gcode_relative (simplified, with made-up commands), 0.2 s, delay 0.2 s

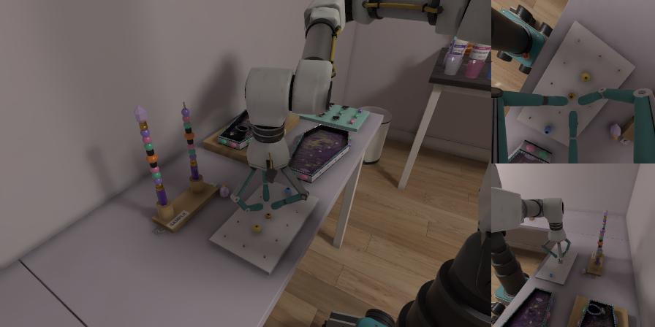R 402 21 25, 0 0 -100, 100 7 0, 21, tips 0 -17 166, 15 8 166, -15 9 166. Camera 167 430 492, 47 -67 -57, -83 -56 -3

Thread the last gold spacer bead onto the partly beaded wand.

G91 G1 X0.0 Y0.0 Z0.0 A0.0 B0.0 C0.0 S23.3
